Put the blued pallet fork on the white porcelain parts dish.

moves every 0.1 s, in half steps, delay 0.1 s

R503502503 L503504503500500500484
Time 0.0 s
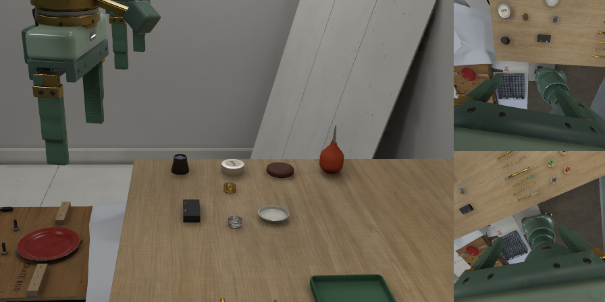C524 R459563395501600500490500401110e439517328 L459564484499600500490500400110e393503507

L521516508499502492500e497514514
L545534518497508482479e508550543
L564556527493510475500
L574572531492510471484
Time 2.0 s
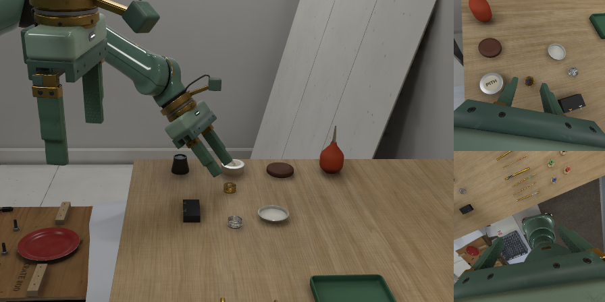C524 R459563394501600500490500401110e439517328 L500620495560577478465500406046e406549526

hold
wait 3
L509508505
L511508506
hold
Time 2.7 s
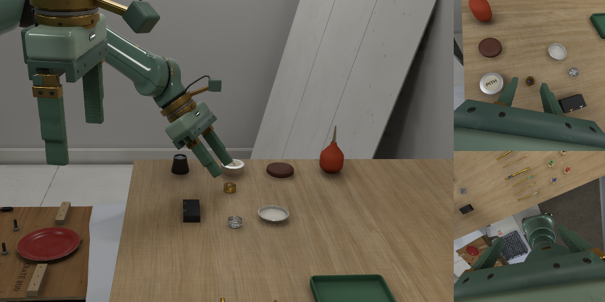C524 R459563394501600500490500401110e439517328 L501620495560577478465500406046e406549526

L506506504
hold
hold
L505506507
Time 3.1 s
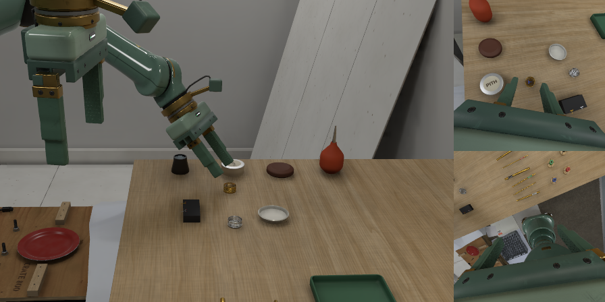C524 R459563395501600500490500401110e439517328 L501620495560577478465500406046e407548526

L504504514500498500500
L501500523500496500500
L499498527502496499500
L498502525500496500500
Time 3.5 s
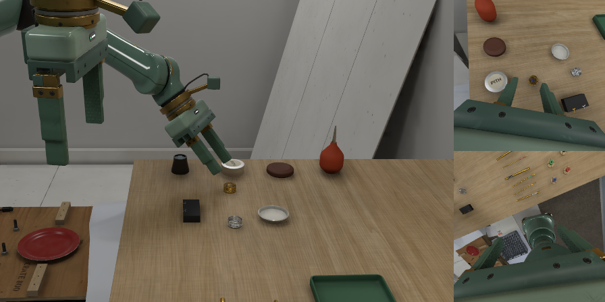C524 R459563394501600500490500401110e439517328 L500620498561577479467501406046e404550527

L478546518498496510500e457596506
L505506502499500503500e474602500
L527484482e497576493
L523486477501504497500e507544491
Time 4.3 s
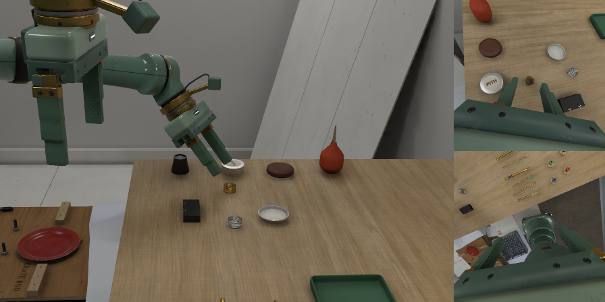C524 R459563394501600500490500401110e439517328 L501619494560577478465501406046e399577526

hold
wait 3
L504504505
hold
hold
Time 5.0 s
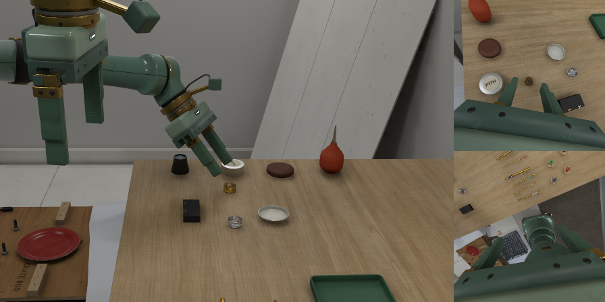C524 R459563395501600500490500401110e439517328 L501619494560577478465501406046e399578526

L506504504
hold
hold
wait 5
L510512498496500491500
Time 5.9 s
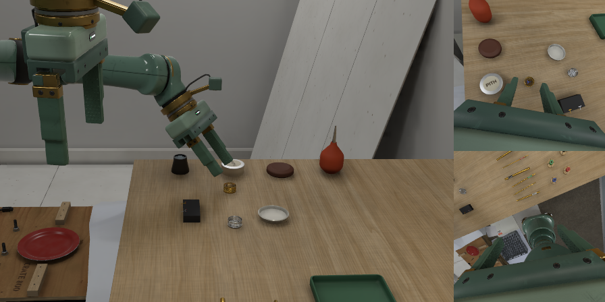C524 R459563394501600500490500401110e439517328 L501619494560577478465501406046e399578526

L515522494491500480500
L519530494489500474500
L520532496490500476500
L519530498492500482500
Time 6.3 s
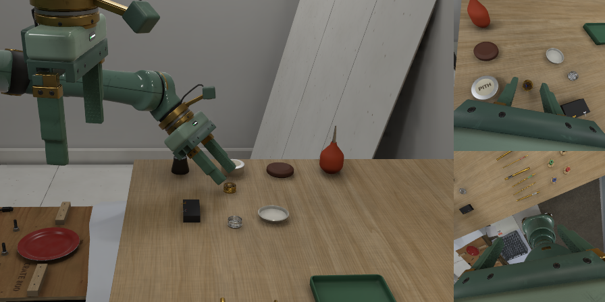C524 R459563394501600500490500401110e439517328 L504623492570566473465500406046e396583525

L515526500494500487492
L510522502497500493500
L507518501
L507512501
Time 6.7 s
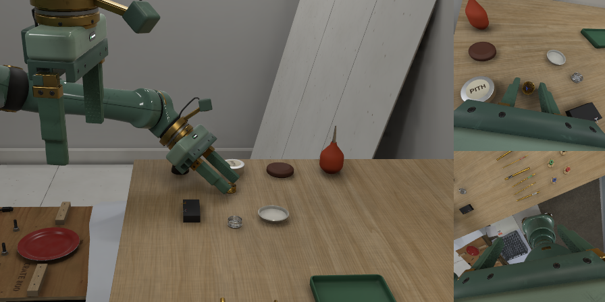C524 R459563395501600500490500401110e439517328 L506627492575559471464499407038e394591522

hold
hold
L502506506500500500483
hold
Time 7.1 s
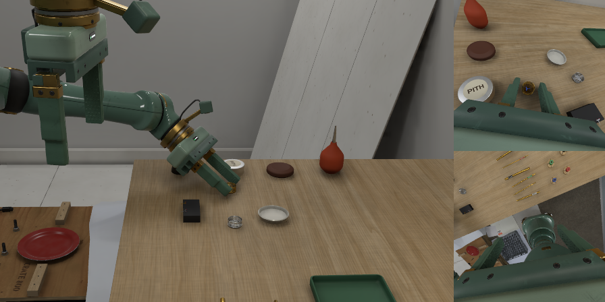C524 R459563394501600500490500401110e439517328 L506628491575559471465499407037e395592521

L503504503
hold
hold
hold
L508490499503500501500
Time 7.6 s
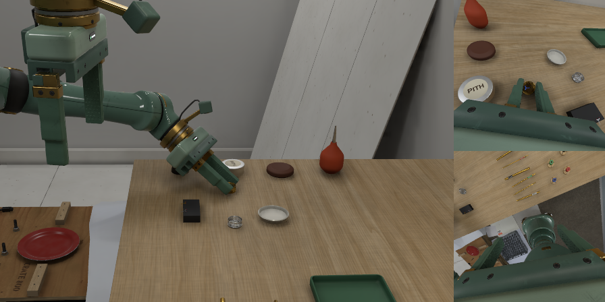C524 R459563394501600500490500401110e439517328 L506628491576559471465499406024e394592521

L515478494505504502500
L518480490514510507500
L517488488520514511500
L519492488525516513500
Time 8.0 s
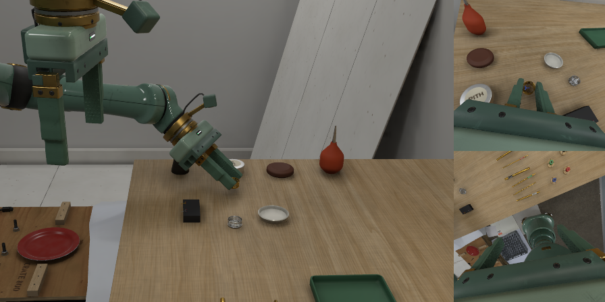C524 R459563394501600500490500401110e439517328 L508624490573562472461504408024e398589522

L521494484528518514500
L523494483528518514500
L524496481528518514500
L527498477528518514500
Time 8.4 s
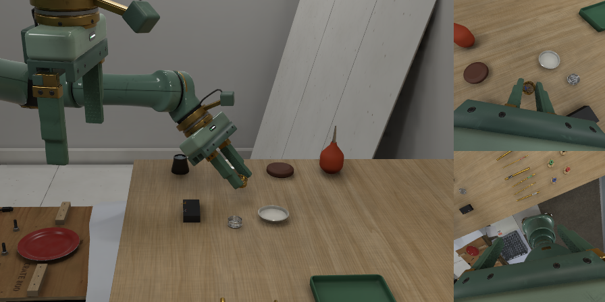C524 R459563395501600500490500401110e439517328 L512622486564573477449517416024e408588519

L527500477527518512500
L528502475527518512500
L528504475528518514500
L528504475528518514500
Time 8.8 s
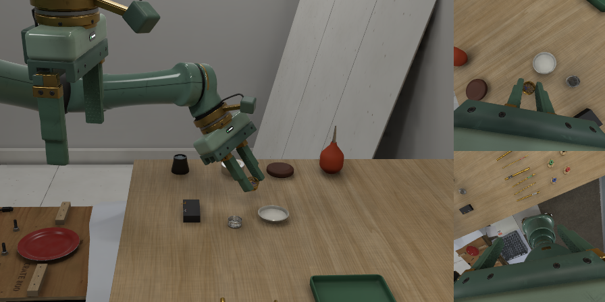C524 R459563395501600500490500401110e439517328 L517621480554583485436528429024e421590513

L526504475527518512500
L525506476527518512500
L524506479528518514500
L522506482527518512500
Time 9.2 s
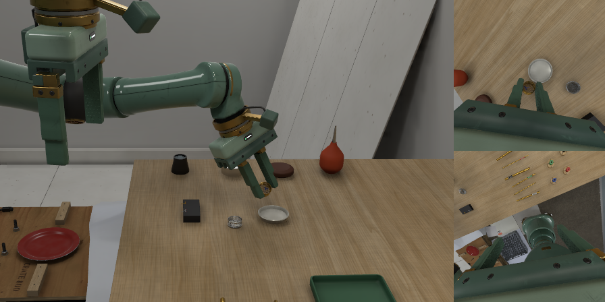C524 R459563394501600500490500401110e439517328 L522621474544590496424535445024e433589504

L518506486523516512500
L512506493514508507500
L506504499505502502500
hold
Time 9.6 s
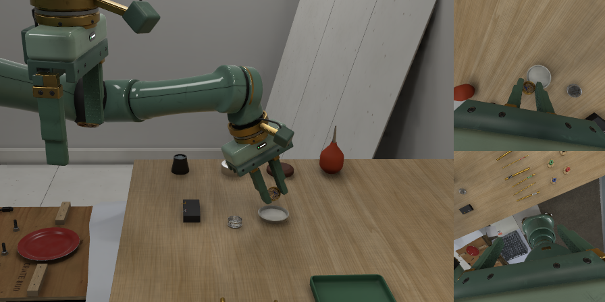C524 R459563394501600500490500401110e439517328 L525621471537593507416537459024e440588496

hold
hold
hold
hold
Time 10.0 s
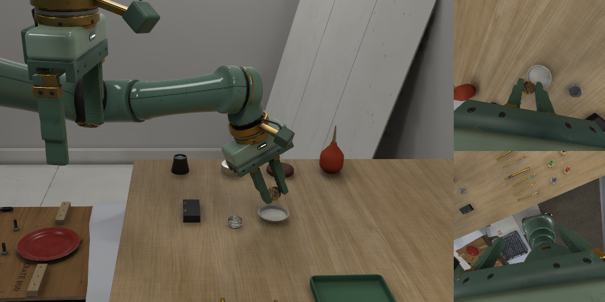C524 R459563394501600500490500401110e439517328 L525621471537592507416537460024e440588496

L503506501
hold
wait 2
L504506500509508505500
L504506500520514511500
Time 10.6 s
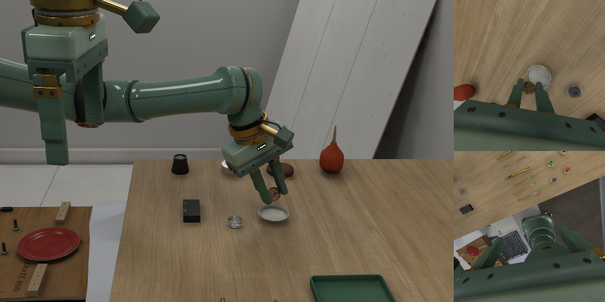C524 R459563394501600500490500401110e439517328 L525621471537592507416537459024e440588496

L504508498528518514500
L504508498530518513500
L504508498530518513500
L504506498530520513500
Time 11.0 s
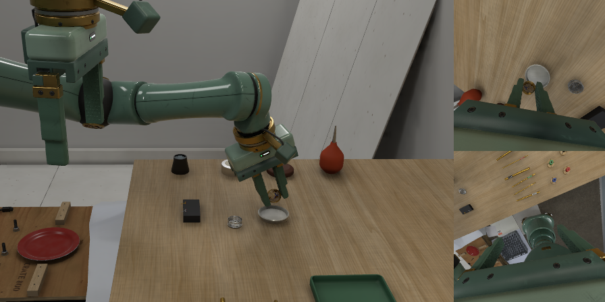C524 R459563394501600500490500401110e439517328 L525622470531593520409535477024e444586492

L504508498530520513500
L504508498528520514500
L504510500528518514500
L504510500530518513500
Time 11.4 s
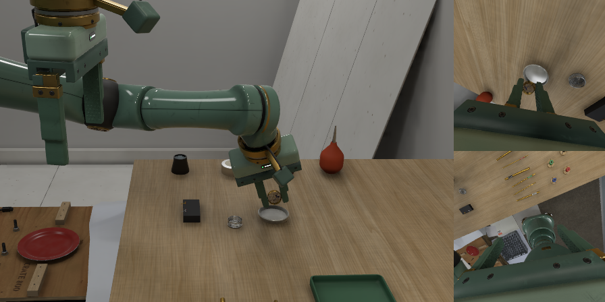C524 R459563394501600500490500401110e439517328 L525623469527590536404529498024e448585486

L504510500530520513500
L503510501528520514500
L504508500528518514500
L504508500530518513500
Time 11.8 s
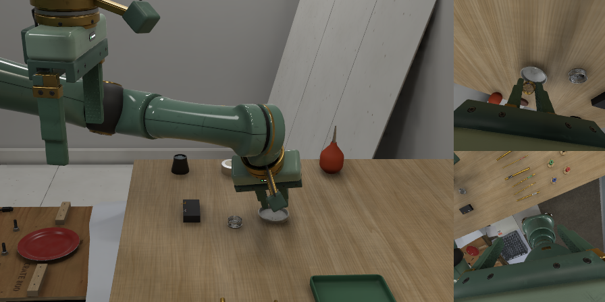C524 R459563394501600500490500401110e439517328 L525624469524583551403518517024e451585481

L504508498532518512500
L503508501533516510500
L503506501534512503500
L503504501536506497500
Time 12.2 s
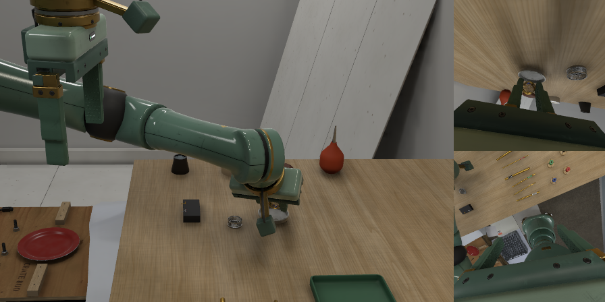C524 R459563394501600500490500401110e439517328 L525624468525571566405504532024e452586476

L504504498534502494500
L504504500531502491500
L504504500526502491500
L505504502519500494500
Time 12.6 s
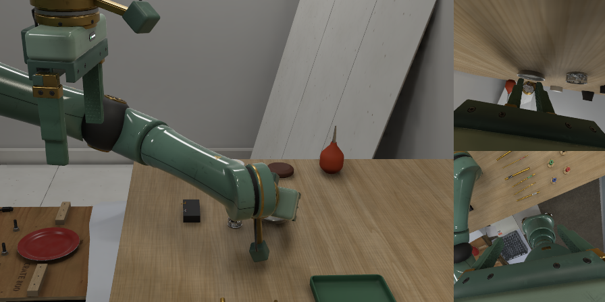C524 R459563394501600500490500401110e439517328 L525624468530551580406500535024e453589471

L504504500510500498500
hold
L503506503500500500500
hold
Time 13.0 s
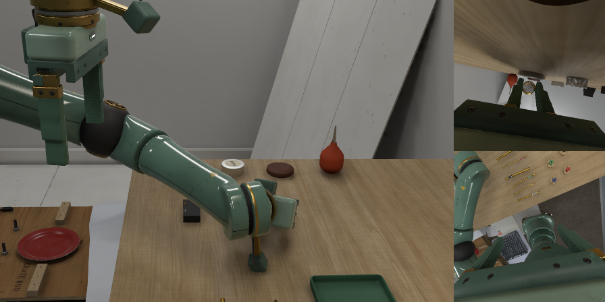C524 R459563394501600500490500401110e439517328 L525624467532543584407500536024e453590469

hold
hold
hold
L506500504487500506500
L504494505472498510500
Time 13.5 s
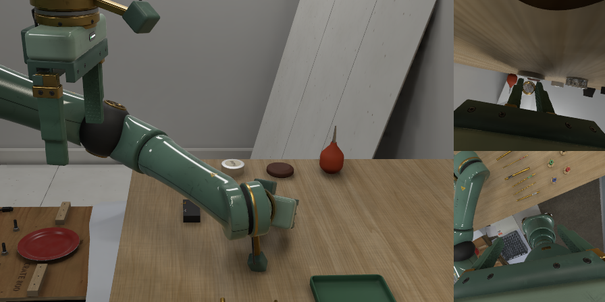C524 R459563394501600500490500401110e439517328 L524624468532544584407500536024e453590469

L503488507464498511500
L500490511463498510500
L499492513462494503500e496484530
L497494514464488498500e496486530
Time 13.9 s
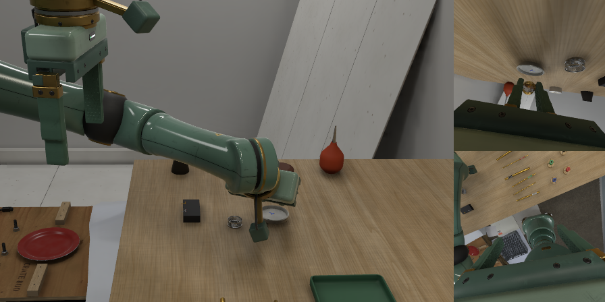C524 R459563394501600500490500401110e439517328 L524621469527566570406502534024e452587475

L497494514466484493500
L496496515467482490500
L495498518468480488500
L493498518468480488500
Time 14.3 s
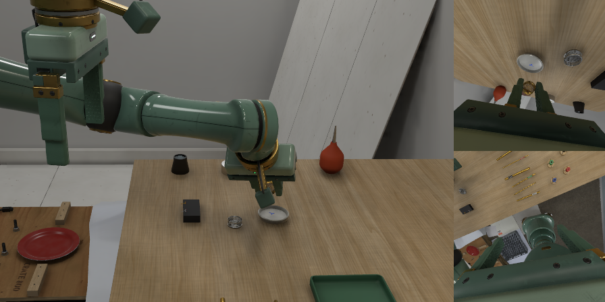C524 R459563394501600500490500401110e439517328 L522618472524580555403515521024e450585483

L493500518468480488500
L493500518470480487500
L491502519470480487500
L491502519470480487500
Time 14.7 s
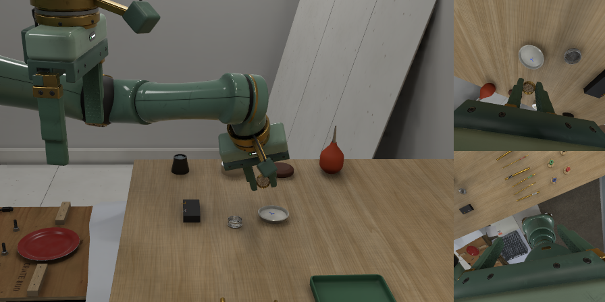C524 R459563394501600500490500401110e439517328 L520617475526588539404527502024e446585491

L491502519468480486500
L489502520468480486500
L489504520470480487500
L489504520470480487500
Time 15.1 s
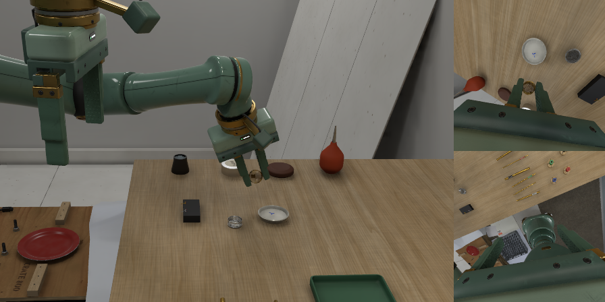C524 R459563395501600500490500401110e439517328 L516617479531592522409535480024e439586500

L489504520468480488500
L489506520468480488500
L491506519470480487500
L491508519469480485500
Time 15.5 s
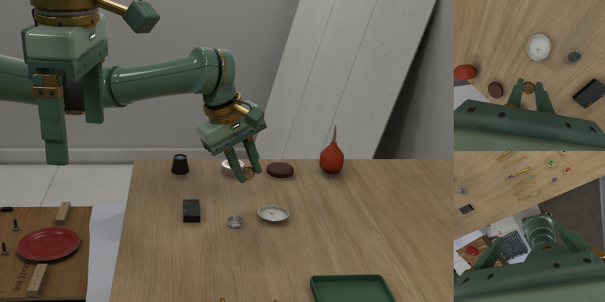C524 R459563395501600500490500401110e439517328 L513617483537592507417537459024e430586508

L491508519469480485500
L490508517470480487500
L492510517470482487500
L492510517469482485500e448498527
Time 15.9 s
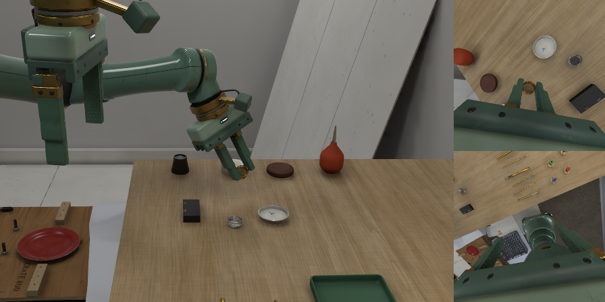C524 R459563395501600500490500401110e439517328 L511618486547588493428533439024e420586515

L493512514469480485500
L494512511468480488500
L495512513468480488500
L496514511469480485500
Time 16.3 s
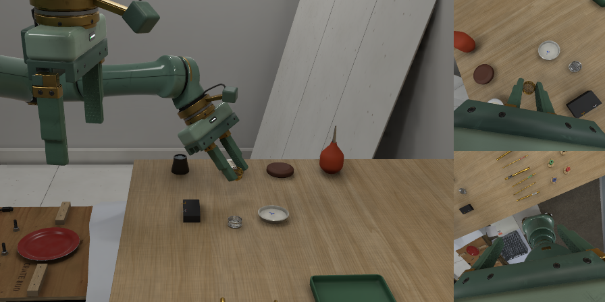C524 R459563394501600500490500401110e439517328 L508620489558579481441524422024e410586520

L495516509471482484500
L498516510470482487500
L500516509470480487500
L501518506470480487500e462526497
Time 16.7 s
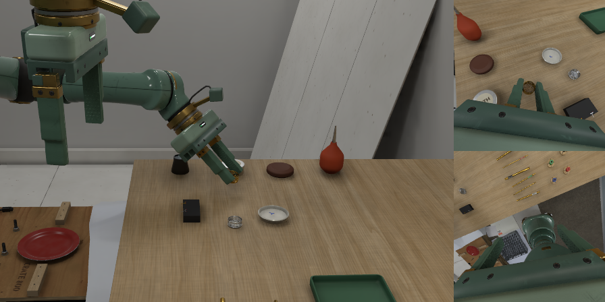C524 R459563394501600500490500401110e439517328 L507622490569568473455510411024e401587522

L501522506478486490500
L500526509486492493500
L501528506494496496500
L502526504
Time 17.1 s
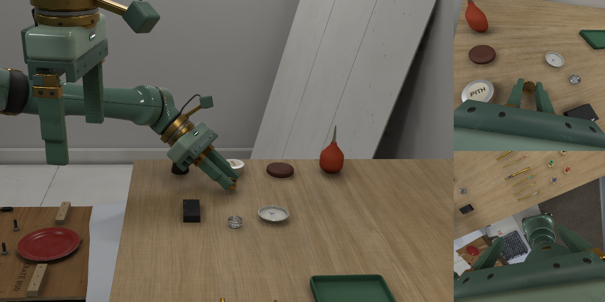C524 R459563394501600500490500401110e439517328 L506626491576559471464500407024e395592521

L503516503
hold
hold
L503506503500500500517
hold
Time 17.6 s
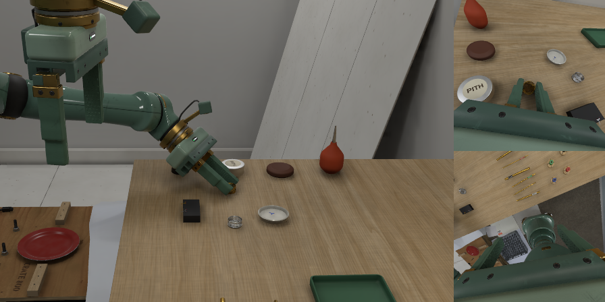C524 R459563394501600500490500401110e439517328 L506628491576558471465500406024e394594520

hold
hold
L502496504501500506500
L500478504505500515500
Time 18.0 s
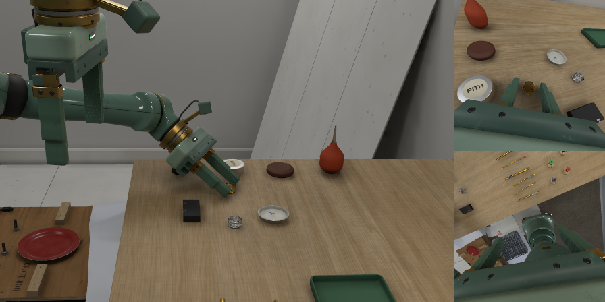C524 R459563394501600500490500401110e439517328 L506628491576558471465500406041e394594520

L497458508508500523500
L492444508509500526500
L489436509510500528500
L487430510509500526500
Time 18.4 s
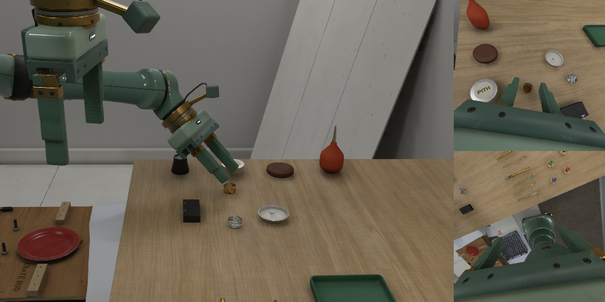C524 R459563394501600500490500401110e439517328 L504620492567570474465499406041e398583524

L488436512508500523500
L489446509506500519500
L492464508503500512500
hold
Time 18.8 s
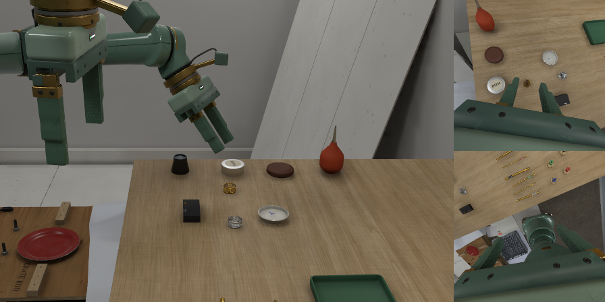C524 R459563394501600500490500401110e439517328 L501606493554581479465500406041e404573526

hold
hold
hold
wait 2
L505502502501500502500
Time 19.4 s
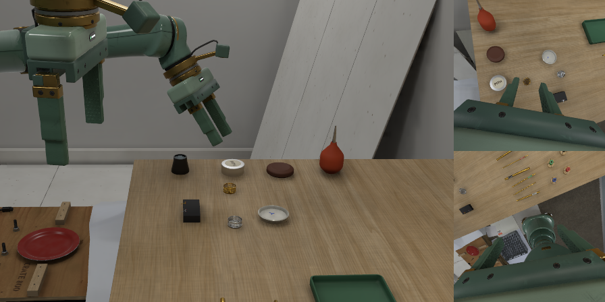C524 R459563394501600500490500401110e439517328 L500604494553583480465499406041e404572526

hold
L505502502
L503502503
hold
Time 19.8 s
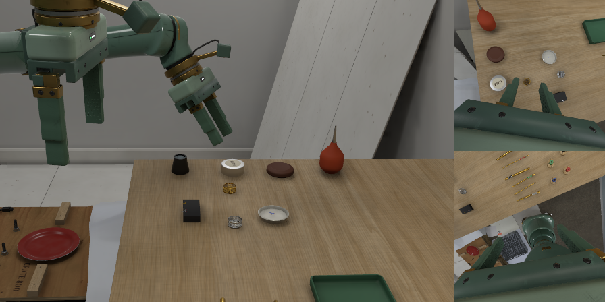C524 R459563394501600500490500401110e439517328 L501603493552583480465500406041e405573526

hold
hold
hold
hold
